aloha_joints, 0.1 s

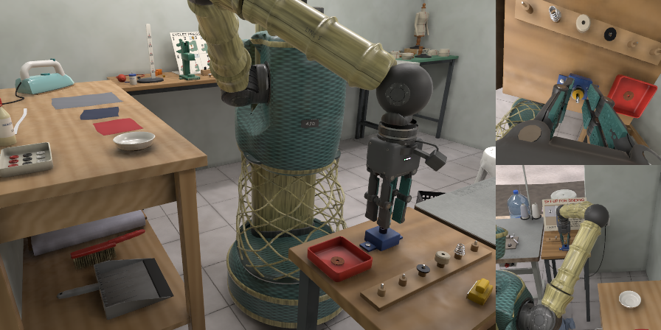R joints 130 16 43 91 -47 -63 28, 790 -36 69, 0 0 -100, 34 -94 0, 27. Torso joints 404. Base. Camera 1363 -382 420, -92 13 -38, 15 99 -1
[2.268, 0.283, 0.749, 1.594, -0.819, -1.101, 0.481, 0.24, 0.404, 0.000, 0.000, 0.000]

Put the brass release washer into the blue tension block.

[2.267, 0.283, 0.748, 1.593, -0.819, -1.100, 0.482, 0.25, 0.404, 0.000, 0.000, 0.000]
